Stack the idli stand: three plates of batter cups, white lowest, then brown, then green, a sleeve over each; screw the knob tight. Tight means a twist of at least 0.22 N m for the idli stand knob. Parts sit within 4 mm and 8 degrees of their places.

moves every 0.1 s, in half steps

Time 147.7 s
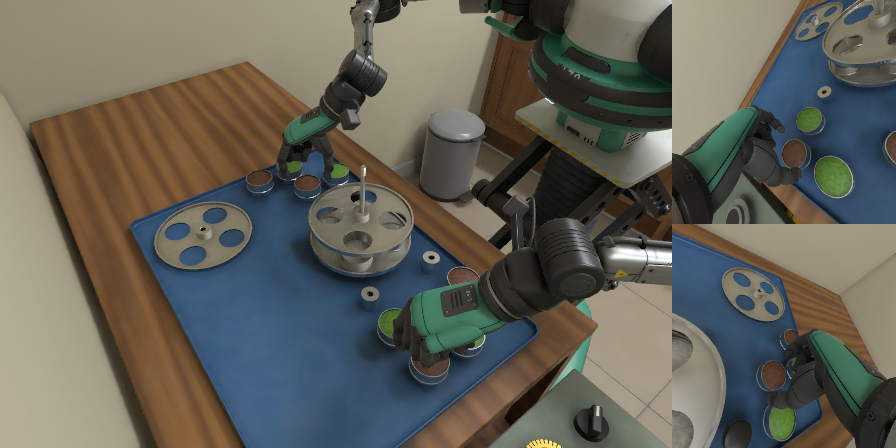C544 R484630420500600500400500506042t515507625i515586625m506544574r490540566l478539559e522576504 L529630324500600500600500495042t515492624i515414626m507456574r490460566l479461559e637579314

L503506494499502501500
L501504496
hold
hold
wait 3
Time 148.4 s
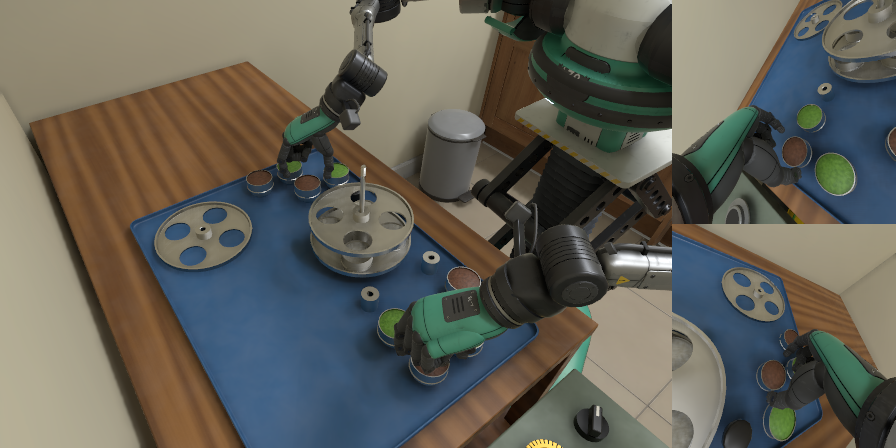C544 R484630420500600500400500505042t515507625i515586625m506544574r490540566l478539559e522576504 L529631323500600500600500494042t515492624i515414626m507456574r490460566l479461559e637579314

R500514500
R499528501t500501500i500497500
R499532501t500503500
R500526500
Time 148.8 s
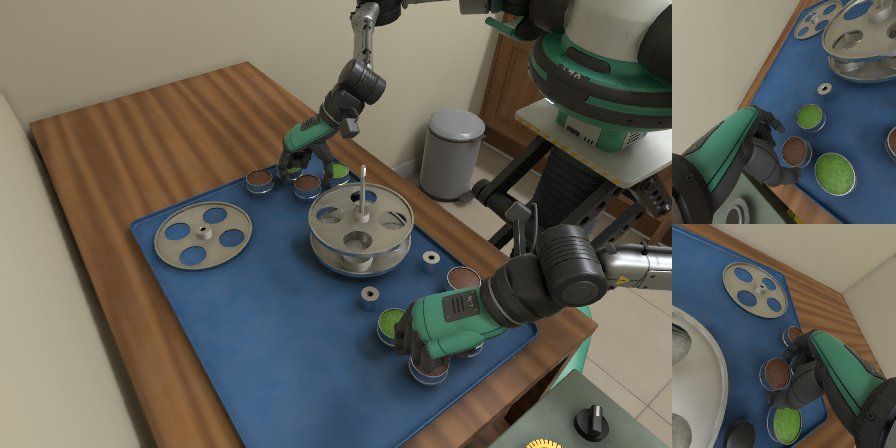C544 R484634420500600500400500505041t515508625i515585625m506544574r490540566l478539559e523578503 L529631323500600500600500494042t515492624i515414626m507456574r490460566l479461559e637579314

R501516501t500501500i500498500
Rt500506500i500492500m500500498r500500499l501501499
R500500500t500499500i500499500m500500499r500501500l501500500
Rt500505500i500494500m500500499r500500499l501500499
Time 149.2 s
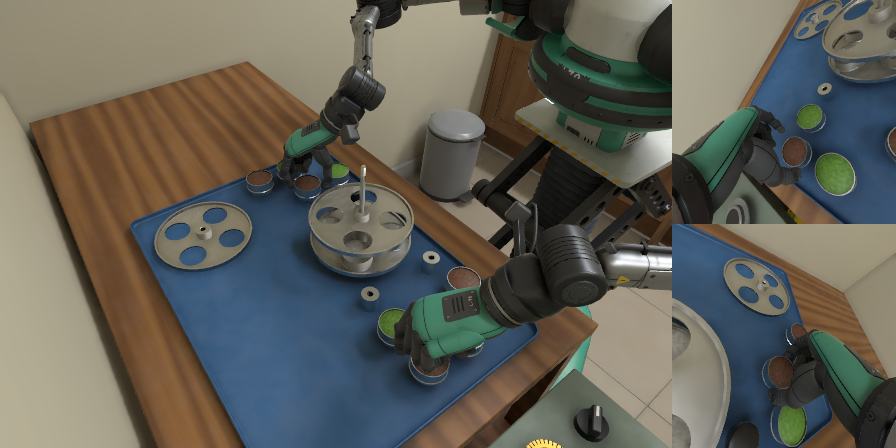C544 R484637420500600500400500505035t515512625i515579625m506544573r490540566l479539559e523579503 L529631323500600500600500494042t515492624i515414626m507456574r490460566l479461559e637579314

Rt501511499i501489499m500500497r500500497l500500498
Rt501519497i502482497r500500497l501500497
Rm500500497r500500497
R501496499t501518497i502482497m500500497r500500497l501501498
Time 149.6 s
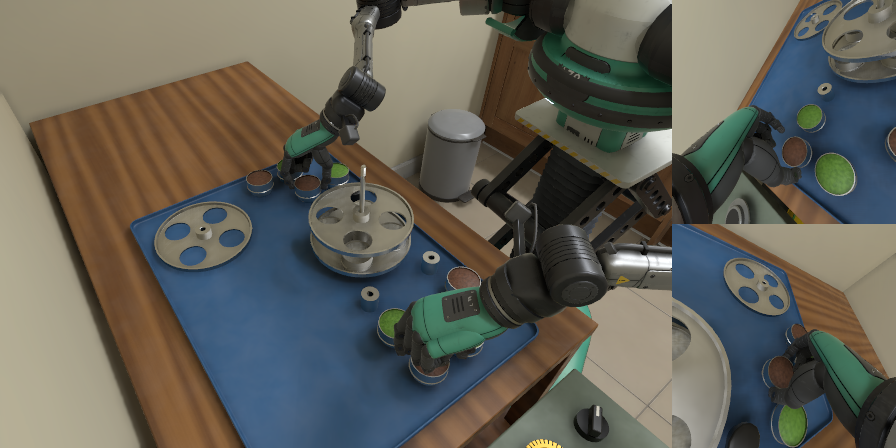C544 R484637420500600500400500505030t515515624i516576625m506544570r490540563l479539557e523579503 L529631323500600500600500494042t515492624i515414626m507456574r490460566l479461559e637579314

R507484496500502500500m500500497l500500498
R514468488500504500500m500500497r500500497l500500498
R522446480500506500500m500500497r500500497l500500498e493478482
R532428473500508500500
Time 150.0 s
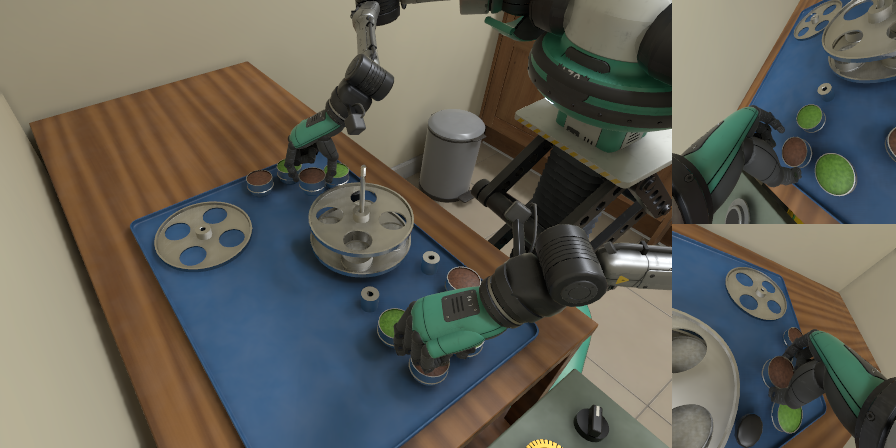C544 R487629417500600500400500509030t515515624i516576625m506544566r490540559l479539554e522577501 L529631323500600500600500494042t515492624i515414626m507456574r490460566l479461559e637579314

R539418468501510501500m500500497r500501498l500501498
R542418465501510501500
R549432458500510500500
R557452452501512499500m500501498r500501498l500501499e495476436
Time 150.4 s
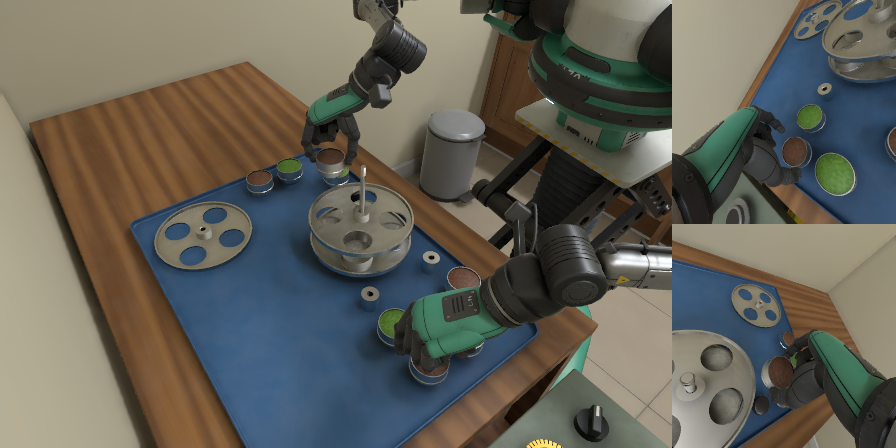C544 R498613409500600500401500517030t515515624i516576625m506544564r490541558l479540552e520572492 L529631323500600500600500494042t515492624i515414626m507456574r490460566l479461559e637579314

R560480449501510499500e497470434
R559500451500508500500e500468439
R547514462500506500500r499501499l500501499e502472452
R531514474500504500500e504476465
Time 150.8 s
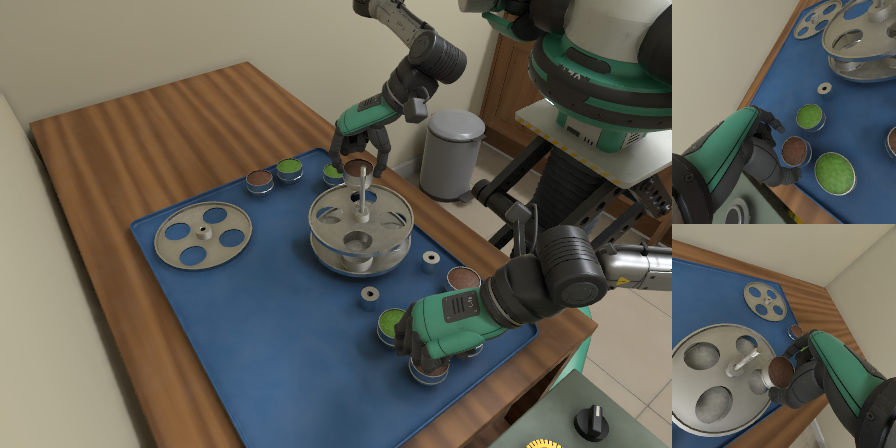C544 R509614399500600501403500522031t515515624i516576625m506545562r490542556l478542551e520566479 L529632323500600500600500494042t515492624i515414626m507456574r490460566l479461559e637579314

R517510486e503482483
R510506493e503484489
R506504497e501486496
R503500497e501486496
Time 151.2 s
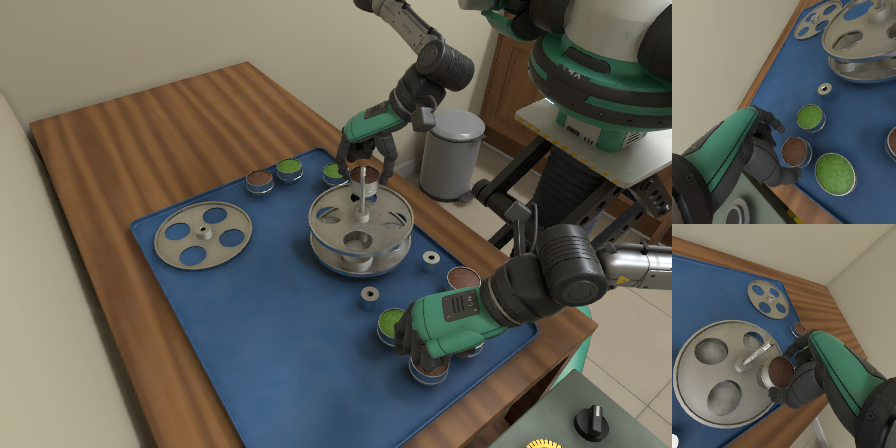C544 R510615398500600500403500523031t515515624i516576625m506545562r490542556l478542551e520562476 L529631323500600500600500494042t515492624i515414626m507456574r490460566l479461559e637579314

hold
hold
hold
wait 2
R500514503
